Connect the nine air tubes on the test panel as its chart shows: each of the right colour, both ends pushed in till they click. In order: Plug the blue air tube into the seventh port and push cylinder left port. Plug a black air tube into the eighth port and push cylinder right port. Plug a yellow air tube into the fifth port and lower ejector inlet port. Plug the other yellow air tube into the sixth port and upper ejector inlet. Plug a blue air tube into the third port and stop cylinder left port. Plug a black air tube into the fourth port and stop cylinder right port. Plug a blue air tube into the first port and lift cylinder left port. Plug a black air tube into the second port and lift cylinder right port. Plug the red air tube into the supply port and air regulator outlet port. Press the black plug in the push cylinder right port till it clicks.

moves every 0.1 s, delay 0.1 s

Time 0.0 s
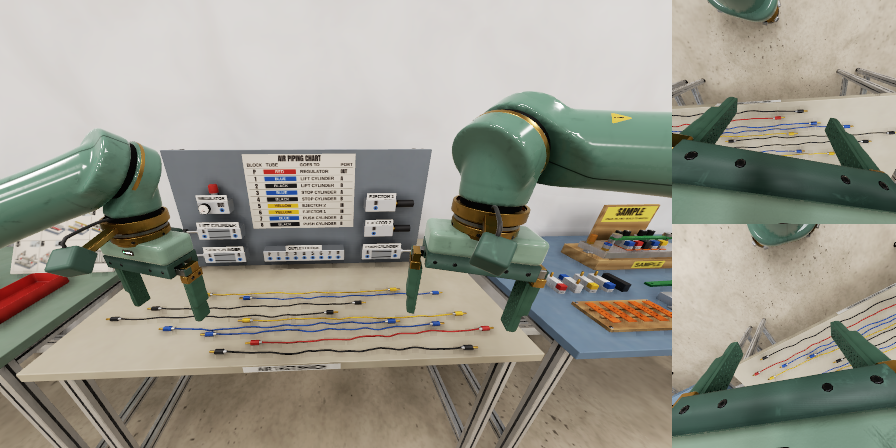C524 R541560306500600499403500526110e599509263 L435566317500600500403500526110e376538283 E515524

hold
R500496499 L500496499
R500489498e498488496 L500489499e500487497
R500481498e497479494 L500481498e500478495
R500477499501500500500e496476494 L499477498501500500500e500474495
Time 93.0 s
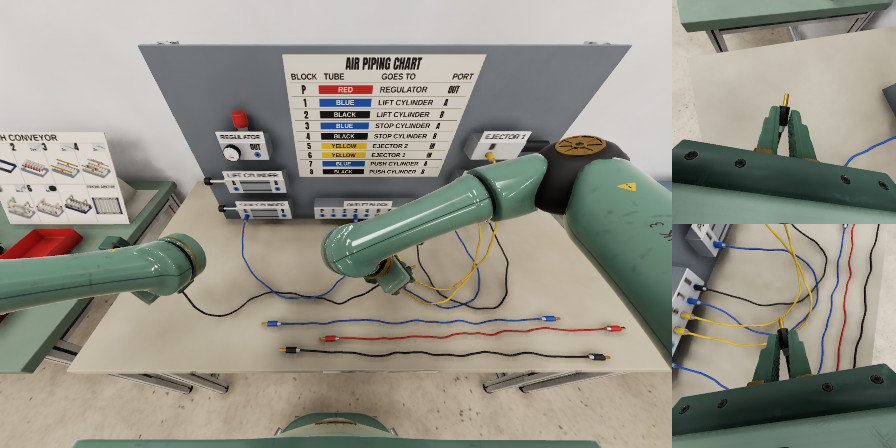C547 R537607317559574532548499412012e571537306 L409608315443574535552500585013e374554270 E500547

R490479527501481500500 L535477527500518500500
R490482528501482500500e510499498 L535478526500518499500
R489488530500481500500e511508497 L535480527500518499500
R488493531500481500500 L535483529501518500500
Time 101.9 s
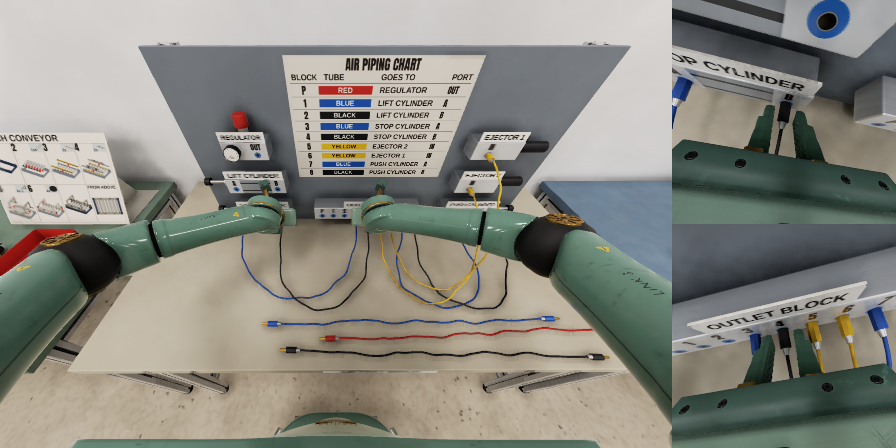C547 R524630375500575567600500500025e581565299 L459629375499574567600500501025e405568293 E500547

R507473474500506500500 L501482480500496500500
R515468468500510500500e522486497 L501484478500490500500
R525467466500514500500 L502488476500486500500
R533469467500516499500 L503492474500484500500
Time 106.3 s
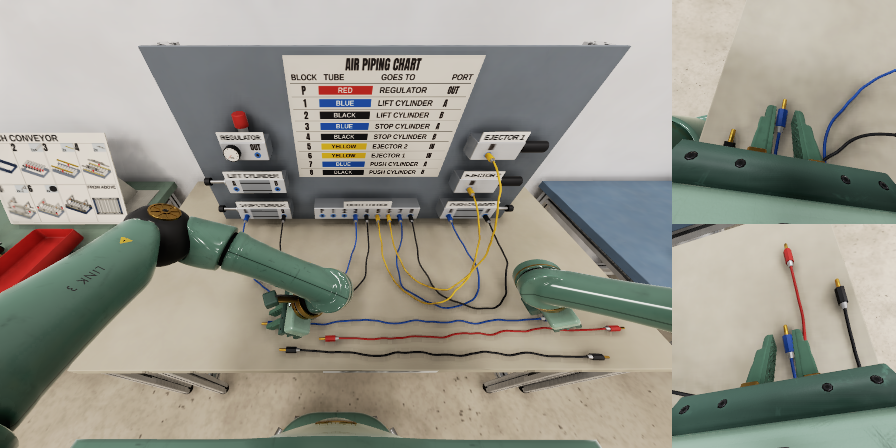C547 R634640300567574501502500400021e631554255 L461640298433574500500500600021e434564303 E500547

R499512499 L500512499
R499508499500501501500 L499508499
R499504499 L500504499
R499501499500500500500
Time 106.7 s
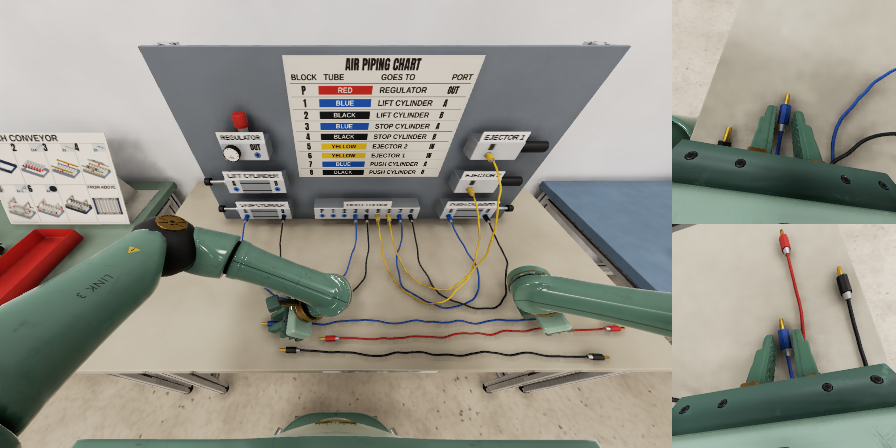C547 R634644300567574501501500400021e630556256 L461644298433574499500501600020e434567301 E500547

hold
R500501500500500500479 L500500500500500499479
hold
hold
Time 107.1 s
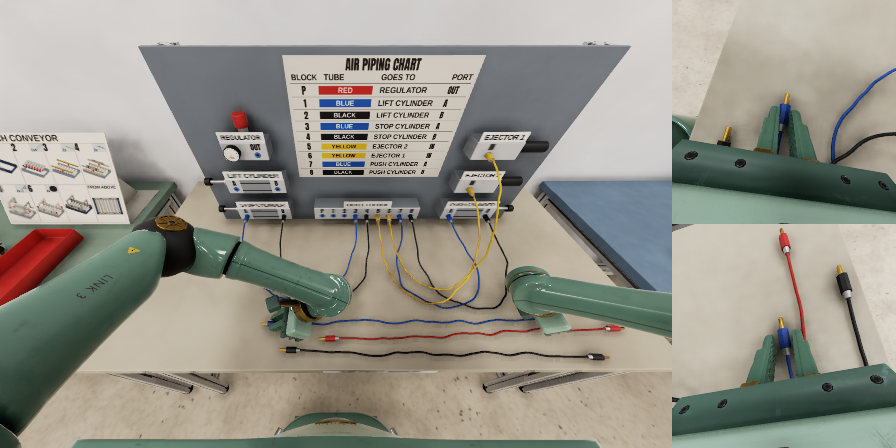C547 R634644300567574501501500400013e630556257 L461644298434575499500501600012e434567301 E500547

hold
R500497499 L500498500e499502500
R497485500500499500500e503491497 L499489500e498494503
R493471501500498500500e506485494 L498479500500501500500e497483506
R486461502500494500500 L497471502501505500500e496476507
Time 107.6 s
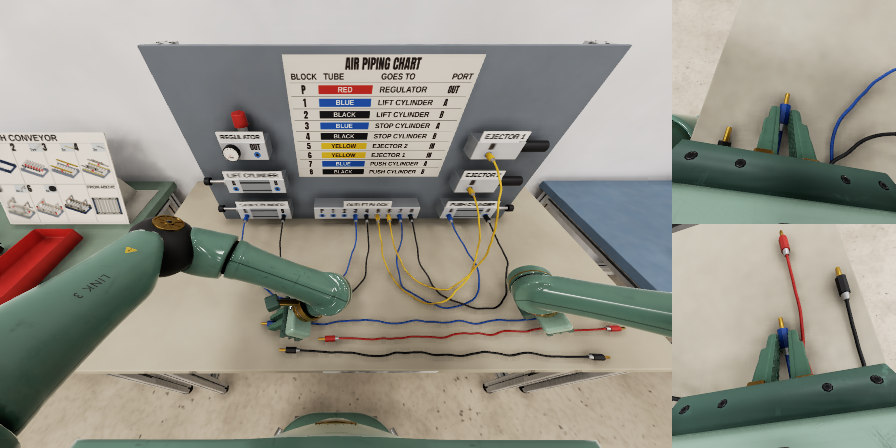C547 R633640300567574502502500400012e631552255 L461640298434575500500501600012e432564302 E500547

R478457505500489500500 L495469505500510501500e495475507
R471457508500487499500 L494468509500513501500e492475506
R467460510499487499500 L492469511500514501500
R464461512499487499500 L491470513500514500500
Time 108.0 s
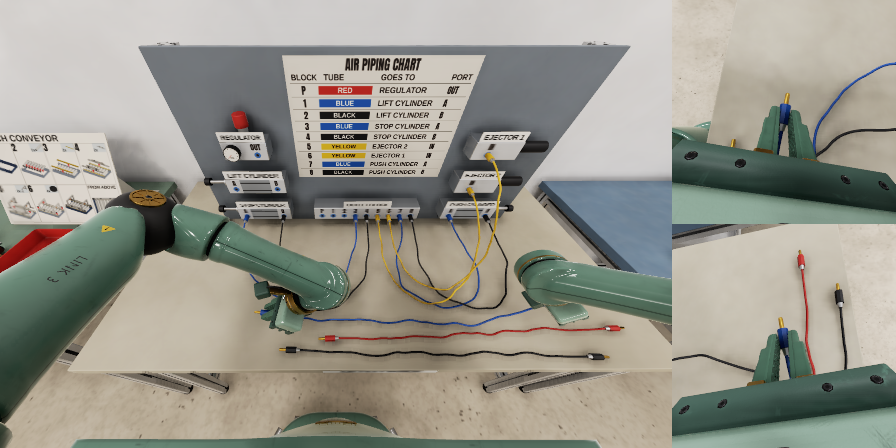C547 R622622303566574512518501402012e633548253 L459628301435575510516500599012e429554305 E500547

R463462513500487500500 L491472515500514500500
R462463514500486500500 L491473516500514501500
R461464514500486500500 L490473517500514501500e484475500
R460465514500486499500 L490473517500514500500
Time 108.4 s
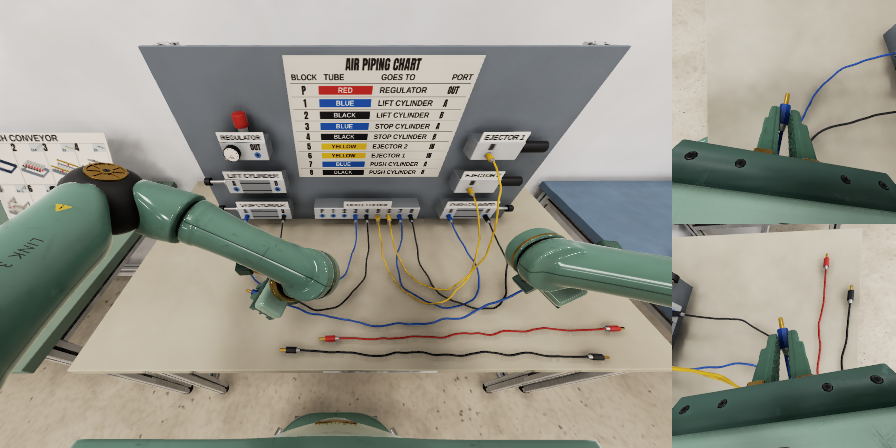C547 R607606309562575525537500407012e631545259 L455616308438575524536500593012e422544305 E500547

R458466515500486499500 L489473517500515500500
R456471516500486500500 L489473517500514501500e477483493
R454476517500486500500 L489473518500514501500e476482492
R451484518500486500500 L490473518500514500500
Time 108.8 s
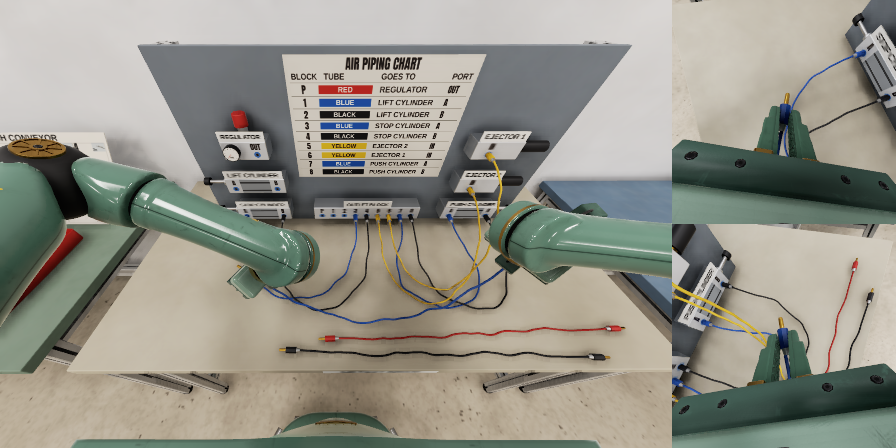C547 R589593316556574537556500417012e624541272 L450604316445575537555500583012e412536303 E500547

R449492518500486500500 L489474518500514500500e471492487
R448496519500486500500 L488473518501514500500e470491485
R448500519500486500500 L488474517501515500500e470496483
R448503518500486500500 L489475518500515500500e470504482
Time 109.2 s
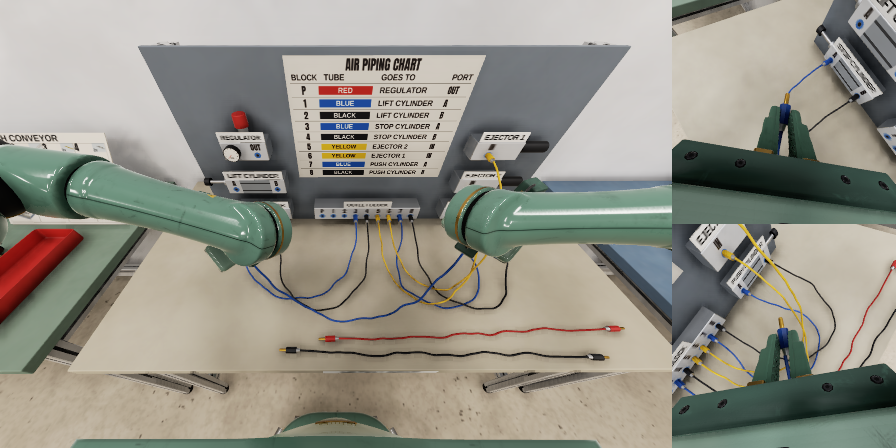C547 R567590324547574548571500430012e610540288 L446593323454575548572500569012e399533296 E500547

R448504519500485501500 L489476520500514500500e471510481
R449507521500485501500 L487479522500514500500
R451511522501486501500 L487482524501514500500
R452517523501485501500 L486489527501515500500
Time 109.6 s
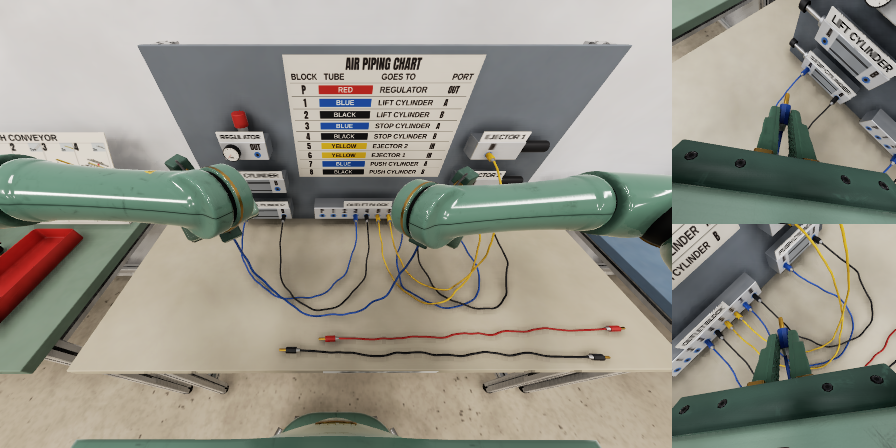C547 R545592333536575556584499446012e595547297 L441583333466575556585500552012e387538288 E500547

R455521523500485500500 L486497529500515501500e481523481
R458525524500485500500 L487505530500515501500
R460528525501485501500 L488512529501515500500
R462530526501485501500e478520501 L489517526501515499500
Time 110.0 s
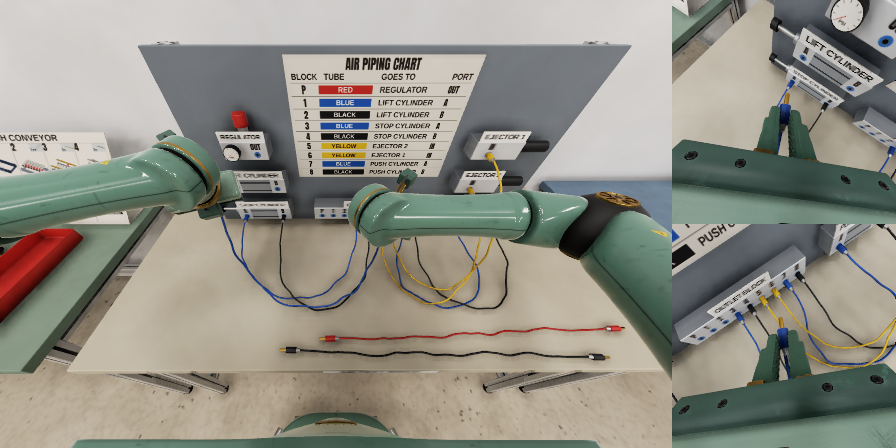C547 R526602343524575562594499465012e583560300 L435582345478575562594500533012e380546281 E500547

R463531525501485501500 L491520524501515499500
R464531526501485501500 L492521524500515500500
R465532526501485501500 L492523525500515500500
R467532527501486501500 L493523524500513499500
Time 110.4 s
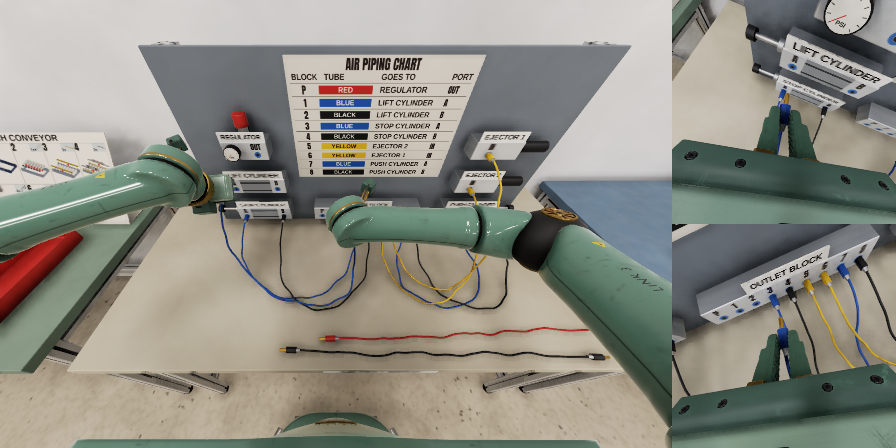C547 R510615354511575566599499485012e572565301 L431591357492575566599500512012e377551276 E500547

R470532527501487501500 L494522523500510499500
R478527525 L496520520
R487521520 L498516515500502500500
R495512511500499500500 L501510508
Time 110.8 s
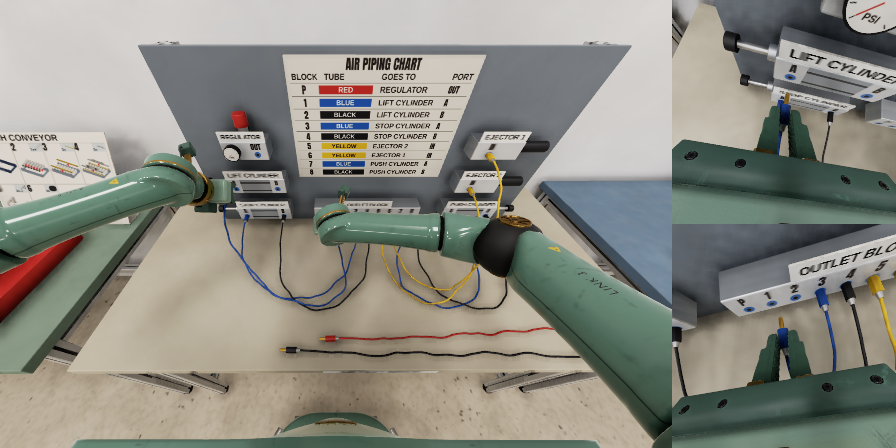C547 R498628365501574567600500499012e561568300 L428599366500575566600500500012e379554277 E500547

R500504504500499500500
hold
hold
hold
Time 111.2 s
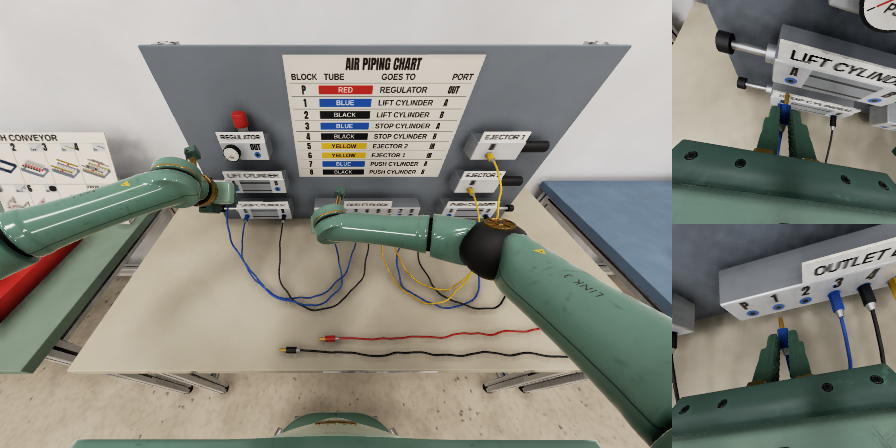C547 R497630367500574567600500500012e560569300 L428601368500575567600500500012e379555277 E500547

R500500499
hold
L501500499
hold
hold
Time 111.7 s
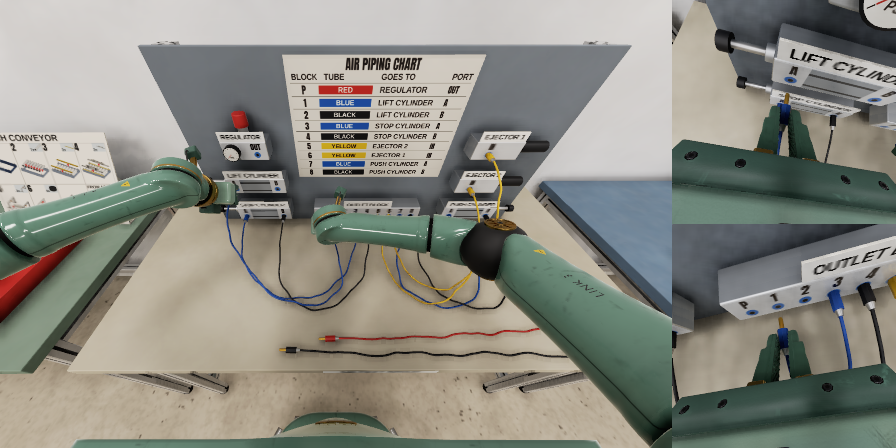C547 R498630367500574567600500500012e560569300 L429601368500575566600500500012e379555277 E500547

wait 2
R500499501 L500499501
R500500505 L500498505
R500500508500499500500 L500497510
R500500508 L500498510
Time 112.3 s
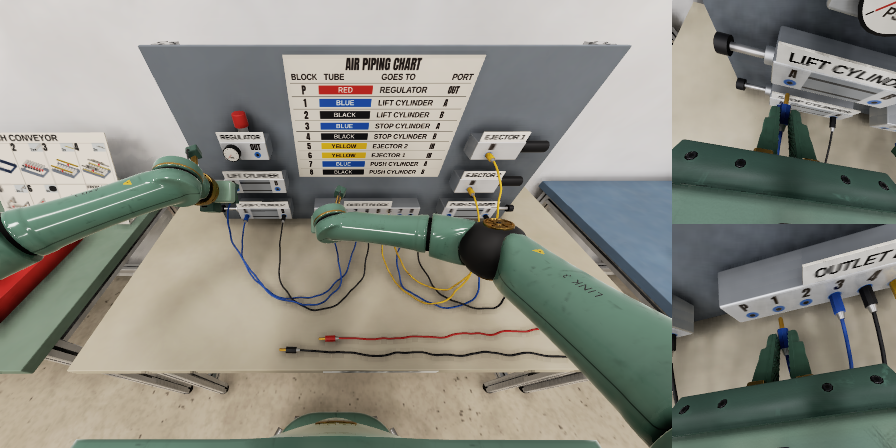C547 R498630369500575567600500500012e559569300 L429601370500575566600500500012e381555279 E500547

R500499506 L500499507
R501499505 L500499504
R500499504 L500499504
R500499504 L500499504
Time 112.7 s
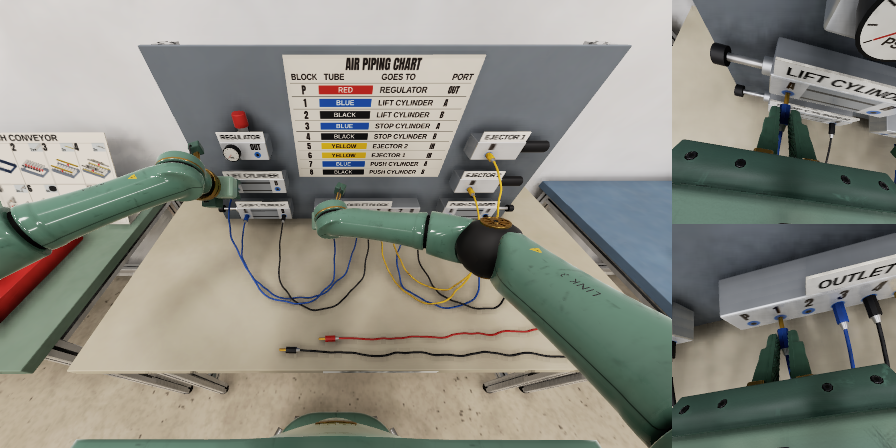C547 R498630371500575567600500500012e558568301 L429601373500575566600500500012e382555280 E500547

R500499503 L501499503
R500499502 L500499502
L500499501501501500500
hold
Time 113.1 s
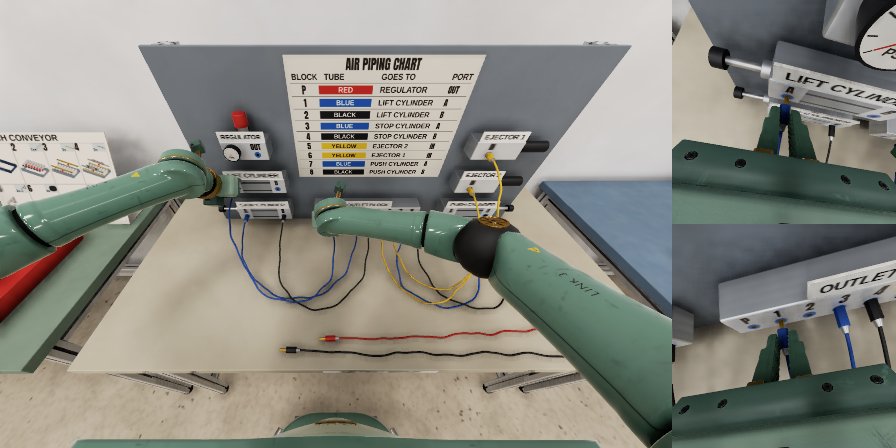C547 R497630372500575566600500500012e557568301 L429601374501575566600500499012e382555281 E500547

hold
R500499505 L500499504
R500499509 L500499508
R500500510 L500499511
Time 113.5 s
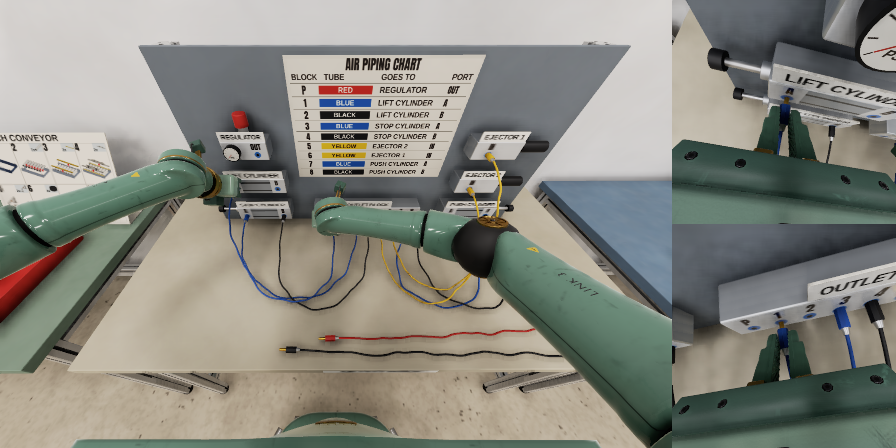C547 R497630374500575566600500500012e556568301 L429601375501575566600500499012e383555282 E500547

R500500510 L500500511
R500500511 L500500511
R500501512 L500500513
R500501511
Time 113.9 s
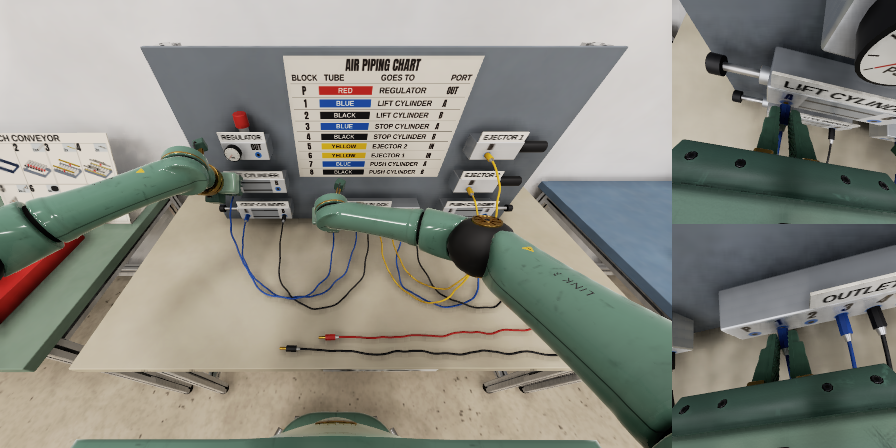C547 R497630376500575566600500500012e554568302 L429601378501575566600500499012e384555284 E500547

R500500508
R500500505 L500499504
R500499502 L500499501
R500499500 L501499500
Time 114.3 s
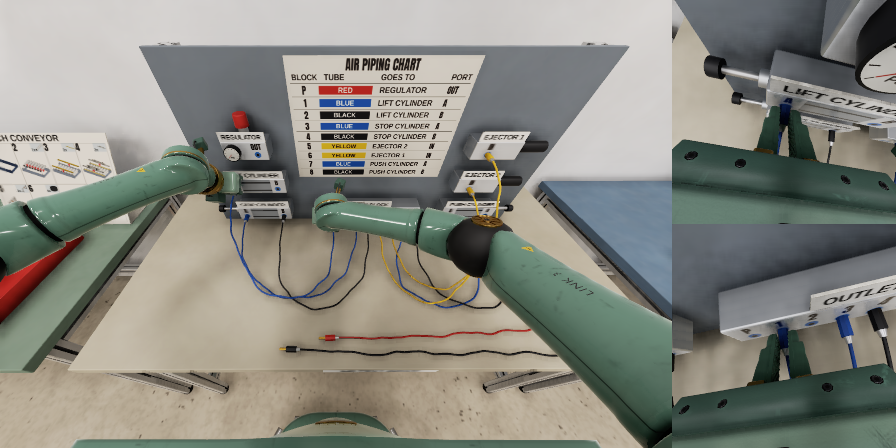C547 R497630375500575566600500500012e555567301 L429601377501575566600500499012e384555283 E500547

R500499499 L501498499
L501498499
hold
hold
R500499499501500500513 L501498499500500499513
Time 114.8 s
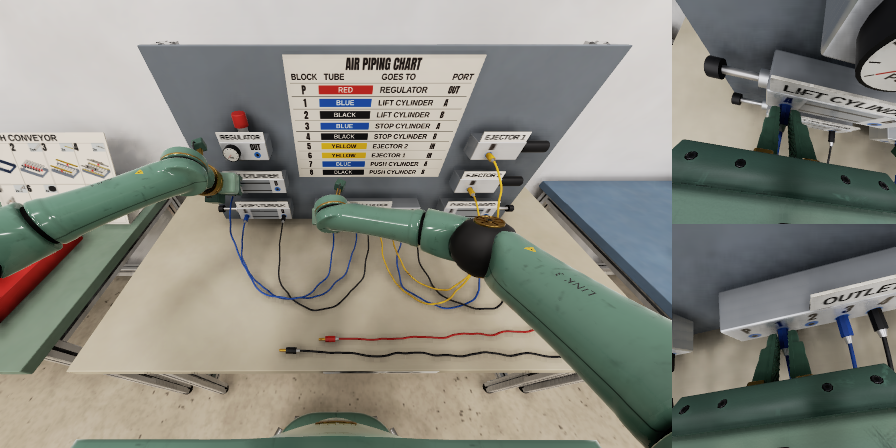C547 R498630375500575566600500500012e556568301 L429601376501575567600500499012e384555282 E500547

hold
L500499498
hold
R501494494 L500496496
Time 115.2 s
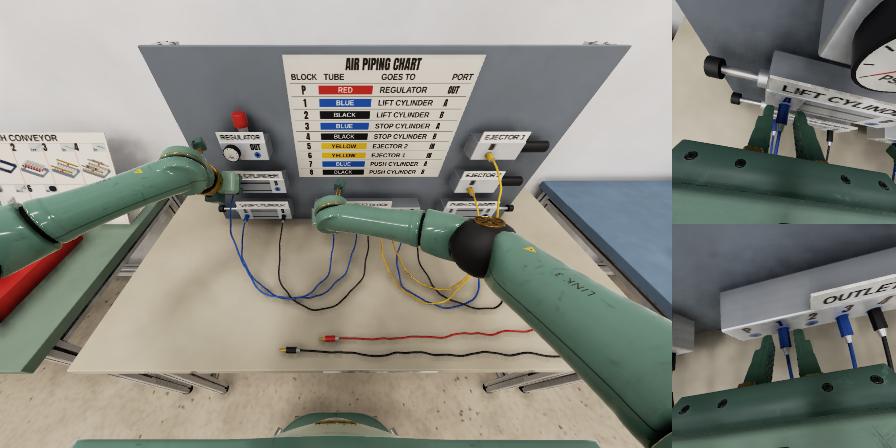C547 R497630375500574567600500500025e556568301 L429601376501575566600499499025e383555282 E500547

R503483483500501500500 L500489489
R511474474500505500500e523491504 L502483482501497501500
R522471468500510500500 L504481476501492501500
R534474468499513500500 L508486473500488500500
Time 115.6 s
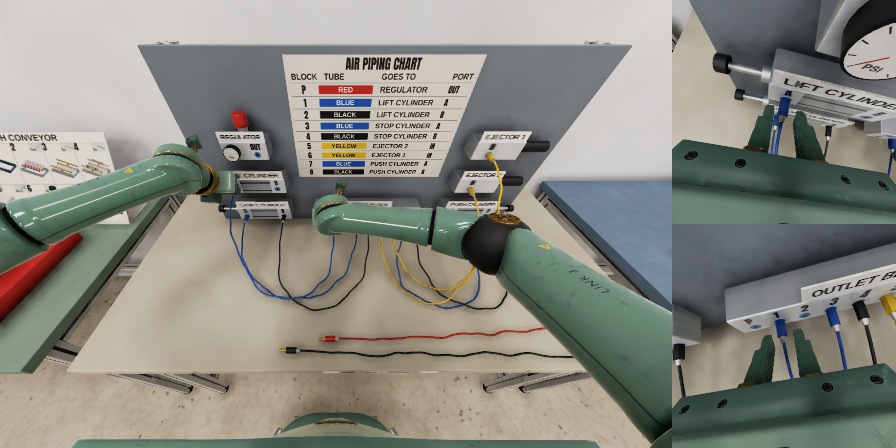C547 R501622367503574567600500495025e565565302 L429596371499574567600500502025e381553280 E500547

R543478470499514500500 L511493470500486500500
R547481471500514500500 L513500469500486500500
R548481471500515499500 L515505469500486500500
R548482471499515499509 L516508470499486500509
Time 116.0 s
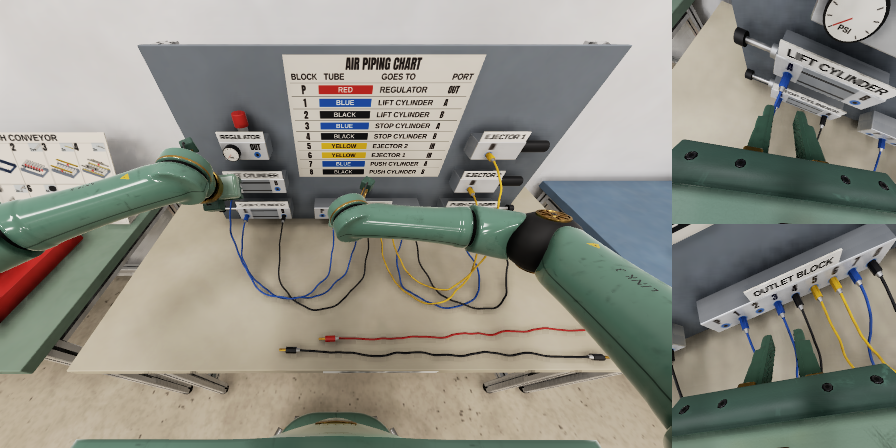C547 R518613354515574565597501476025e581564299 L434594358486574566598499522025e382553281 E500547

R548482472499515499500 L516510471499486501500
R548482472500515499500 L516512472500486501500
R548481471500515499500 L517513472500486500500e520505516
R548481471500514500500 L517513472500485500500
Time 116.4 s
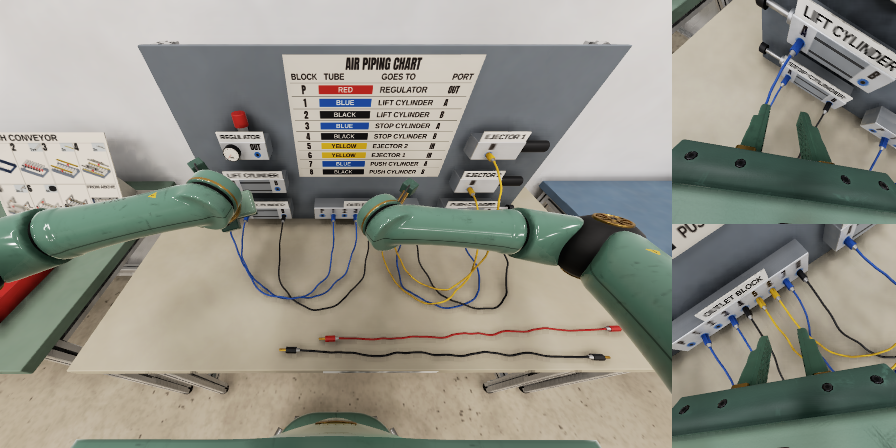C547 R538605341529574561590501456034e595560294 L440598346473574561591499541034e388556286 E500547

R548482472499514500500 L516513472500486500500
R549482472499515499500 L517514472500486500500
R549481472499515499500 L517513472499486500500
R549483472499515499500 L517513472499486500500e531482524
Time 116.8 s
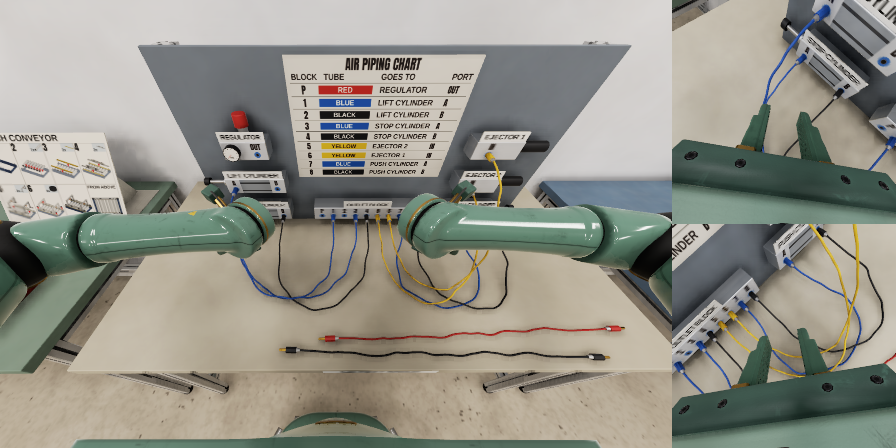C547 R559597330540574554580501440034e610551287 L447604334462575555581499559034e398558293 E500547

R550486471499515499500 L517513472500486500500e536470526
R551495471499515500500 L516513473500485501500e539468525
R550506472500515500500 L515513473499485500500
R548517472500515500500 L515513472499485500500
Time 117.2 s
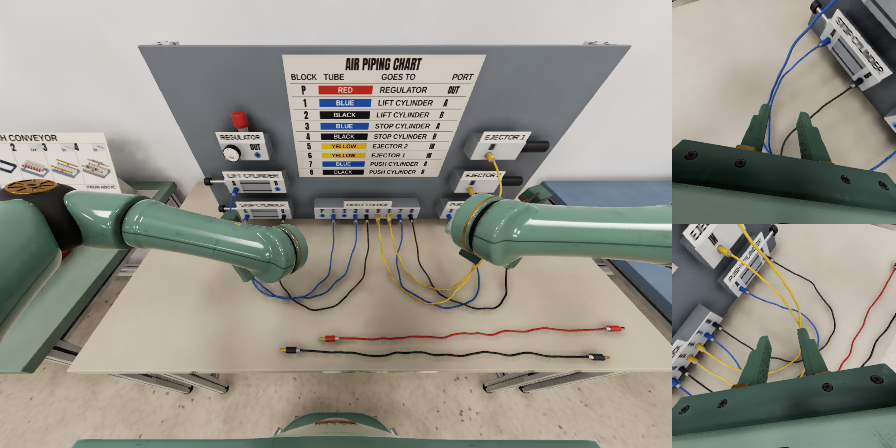C547 R579593318550575544565501424034e623545273 L454610322451574545567499574034e413547303 E500547

R546523474499515500500 L515512472500486500500
R546525475499514499500 L516512473500486500500
R546526475500514499500 L516513473499486500500
R545526475500514500500 L515513473499486500500e532504503
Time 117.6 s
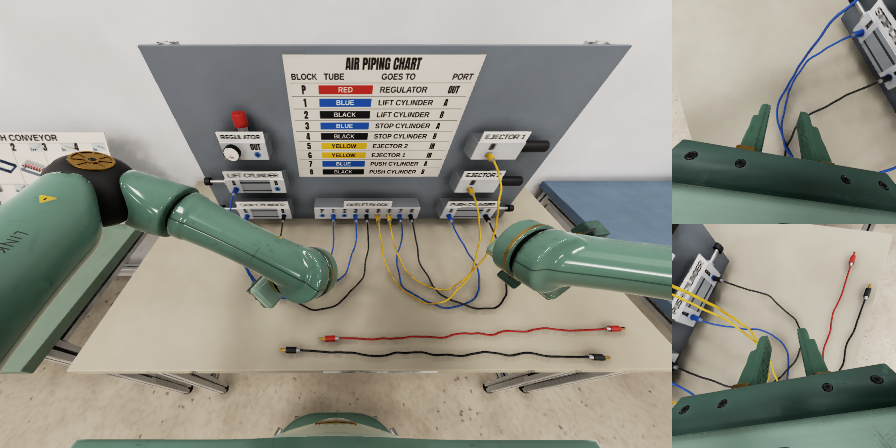C547 R599603306559574532548500412034e632547256 L460615310442574534550499587034e429543307 E500547

R545526475500514500500 L515513472500486500500e529506502
R544526475500513500500 L515513473500486499500
R544526476500513500500 L515513473499486499500
R544526476500514500500 L514514474499486500500
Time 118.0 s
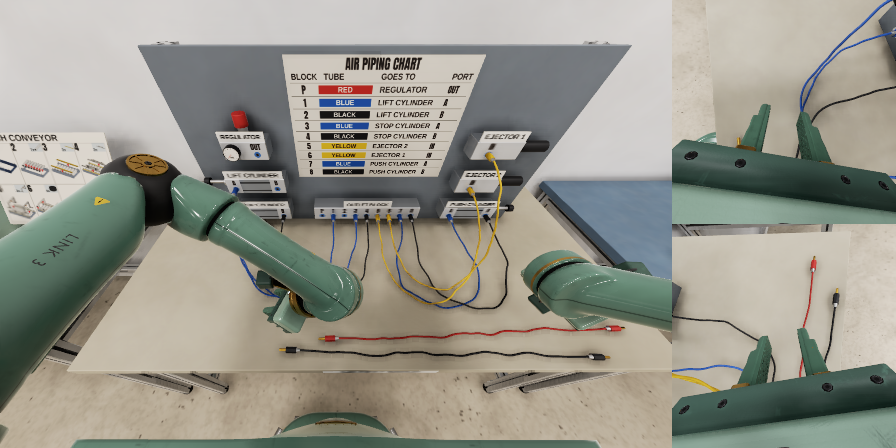C547 R619614296564574520529500404034e636545242 L467621299437574521531499595034e442546307 E500547

R543525476500514500500 L514516475500487500500
R542526476500513500500 L513518477500487499500e515519495
R541529477500513501500 L511520479500487499500e509524494
R536528480500511501500 L508520484500489500500e507523494
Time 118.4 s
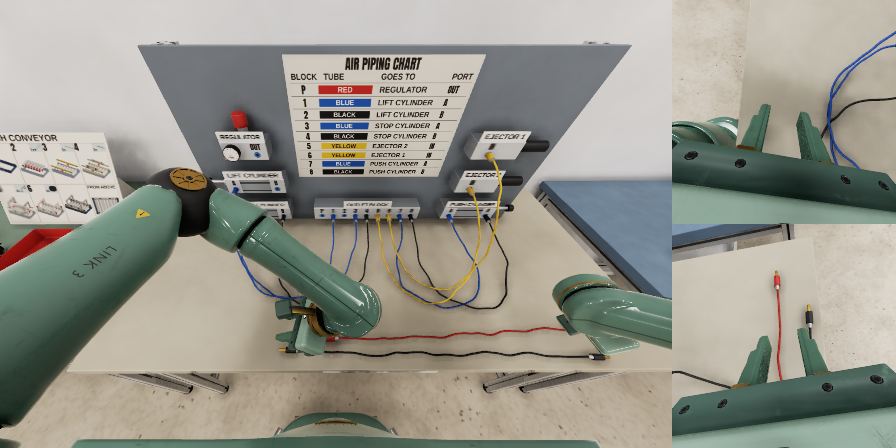C547 R637626286567574506509500400034e637544235 L472628288434574508511499599034e449554305 E500547

R528524484500508500500 L506518488500493500500
R518516490500505500500 L504513492500496499500
R508507495
hold
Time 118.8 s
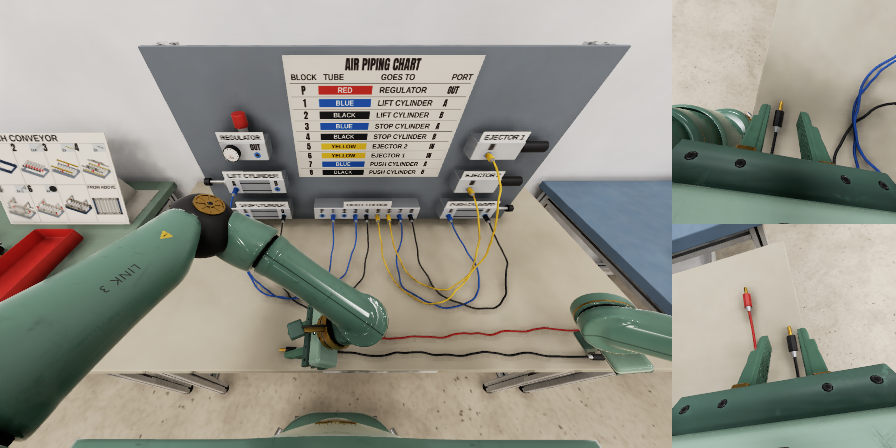C547 R648635280567574499498500400034e637544235 L475635284433574501501499600034e451559303 E500547

hold
hold
R497507499500500500487 L499507499499501501487
R495514497 L499515499
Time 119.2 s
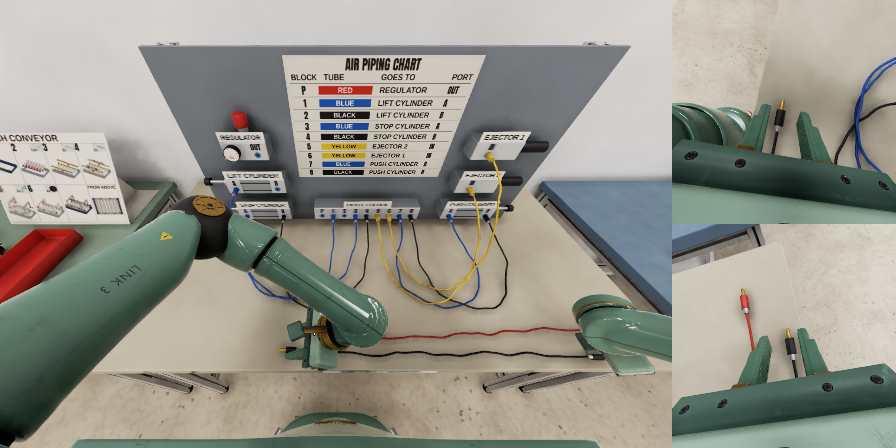C547 R648636280567574499498500400034e637545235 L475635284434575501502499600034e451560303 E500547

R496516498 L499517499
R498515499501501499500 L499514500
R499512499 L499511500
R500508499500500500500 L499509499
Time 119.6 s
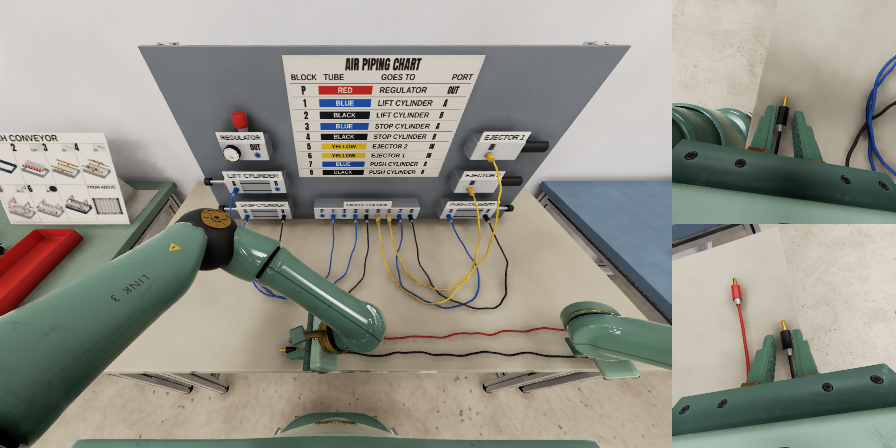C547 R647643279567574499497500400021e636549239 L474642284433574501502500600021e451565301 E500547

R500504500
hold
hold
R499500500500500500479 L499500500500501500479
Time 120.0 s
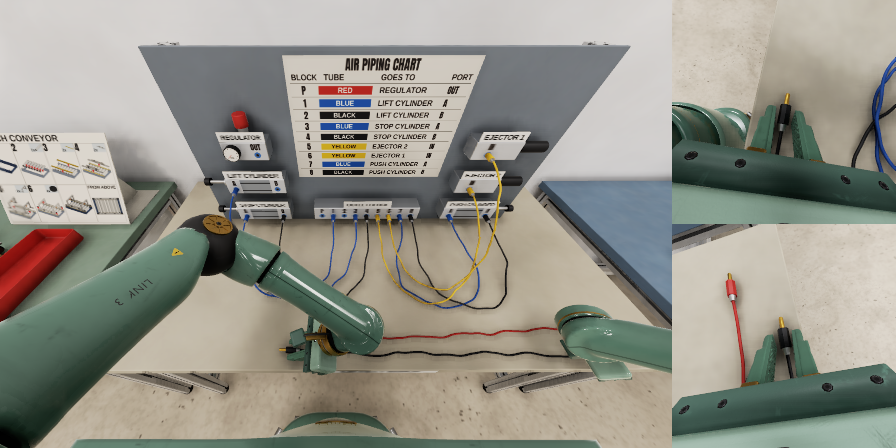C547 R647644279567574499498500400021e636549240 L474644283433574501502500600021e451566301 E500547

hold
hold
hold
R500497500 L500499500
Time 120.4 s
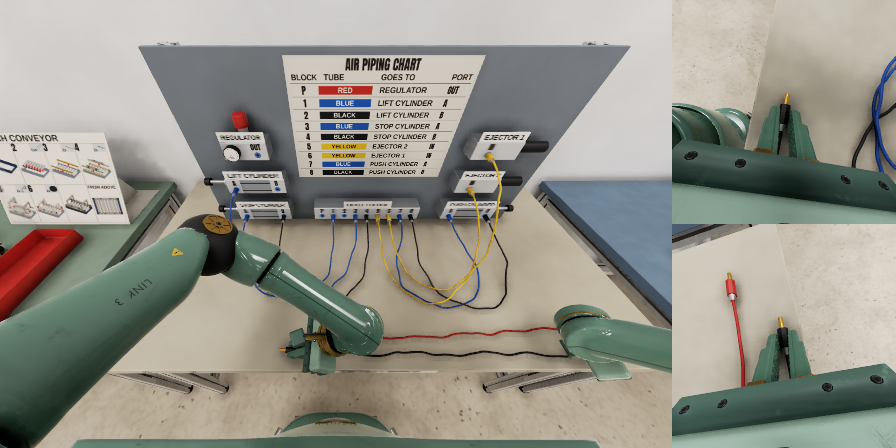C547 R647644279567574498498500400012e636549240 L474644283433574502503500600012e451566301 E500547

R497485500500499500500 L500490500
R492470501500498500500 L500479501
R482462506500493500500 L499471504500505500500e498478508
R472460512500489500500 L498468508500510500500e497475508
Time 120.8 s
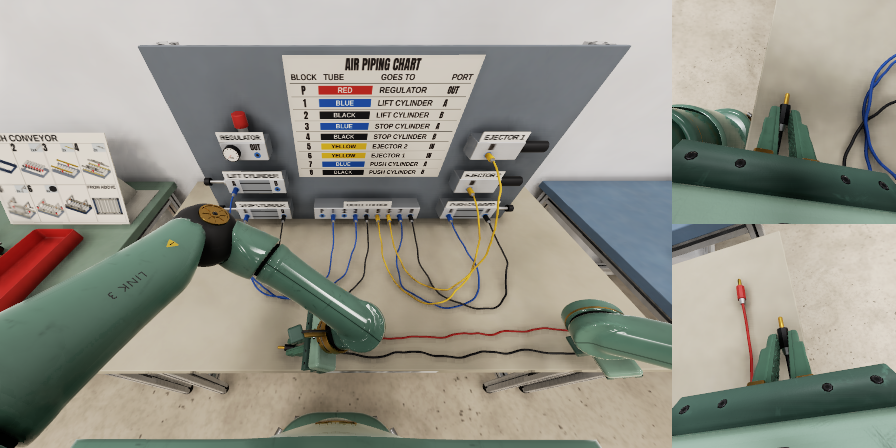C547 R643634280567574502503500400012e637545235 L474636284433574504506500600012e451560303 E500547

R464464517500487499500 L497467512500513500500e497473507
R460468521500486499500 L496468516500514501500
R458472524500486500500 L496470519500514501500
R456474524499486500500 L496472522500514501500
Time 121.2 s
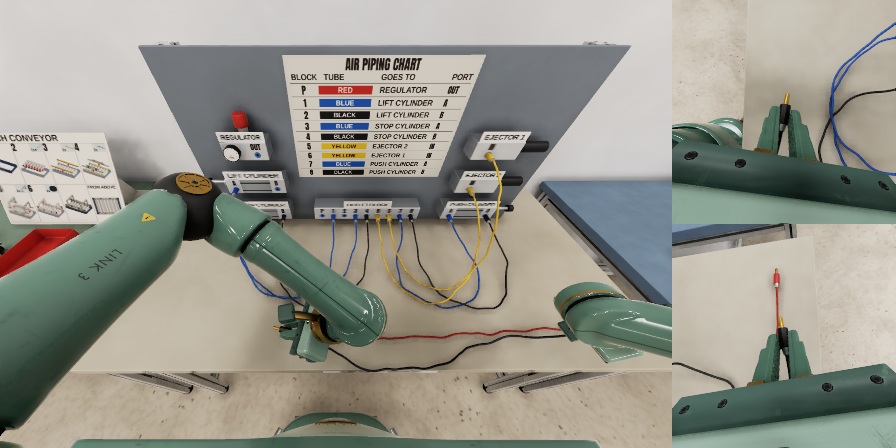C547 R627620289565574515522501403012e637544237 L473623291436574517526500597012e448548306 E500547

R455474525500486500500 L496473523500514500500
R455473525500486499500e493506531 L496473523500514500500e483483503
R455473525500485499500e491504535 L495473524500514501500
R456473525500485500500 L495475524500514501500e483481501
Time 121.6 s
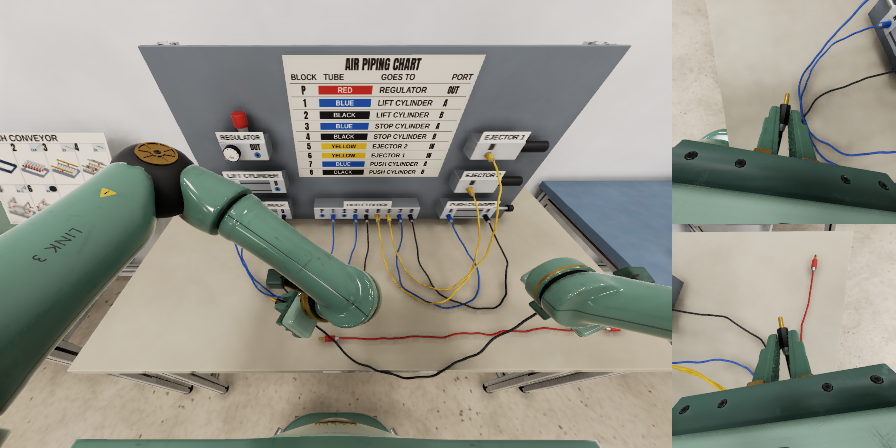C547 R608609299561574529542500409012e634547249 L471611301440574530546500589012e441540307 E500547

R456474525500486500500 L495474524500514500500e482477500
R456474525500486500500 L495474524500514500500
R455475525500486500500 L494474524500514500500
R454477526500486500500 L494474525501515500500e477485496
